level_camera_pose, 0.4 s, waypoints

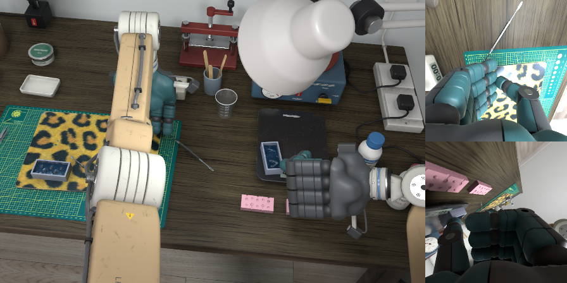R 161 749 471, -89 37 25, -42 -52 -74, 43, tips 0 -98 180, 43 -29 118, 14 -29 118, -14 -29 118, -43 -29 118. L -119 799 639, -1 100 -8, -12 -8 -99, 0, tips 0 11 179, 43 -8 183, 14 -8 183, -14 -8 183, -43 -8 183. Camera 855, 3 80 60, 100 -4 0
R540687368411537525458448426043t500500500i500500500m500500500r500500500l500500500 L470700410499600492488492401000t500500500i500500500m500500500r500500500l500500500

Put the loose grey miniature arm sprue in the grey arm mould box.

R540688368410537524458447427044t500499500 L472694413499600497488497401000t500494498i500502499m500502499r500502499l500502499
